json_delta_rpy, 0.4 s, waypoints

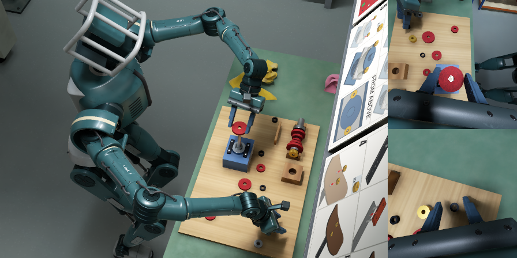R 643 -326 913, 50 20 -85, 37 -93 0, 45. L 480 -64 1065, -17 -52 -84, -95 31 1, 51. Base. Camera 558 -1147 2521, -13 58 -80, 99 16 -4

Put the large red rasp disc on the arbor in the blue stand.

{"right": {"position": {"x": -0.1, "y": 0.0, "z": -0.1}}, "left": {"position": {"x": 0.5, "y": 0.4, "z": -42.7}, "grip": 0.39}}
